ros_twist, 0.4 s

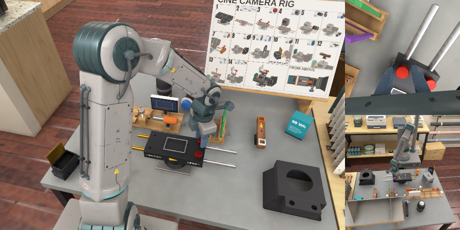R 451 -150 111, 1 0 -100, -85 -53 -1, 34. Base. Camera -112 -196 795, 68 18 -71, 23 -97 -2

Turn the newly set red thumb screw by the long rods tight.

twist: {linear: {x: 0.000, y: -0.001, z: 0.000}, angular: {x: -0.02, y: -0.01, z: 2.20}}
gripper: {position: 0.034}
cmd_vel: {linear: {x: 0.000, y: 0.000}, angular: {z: 0.000}}
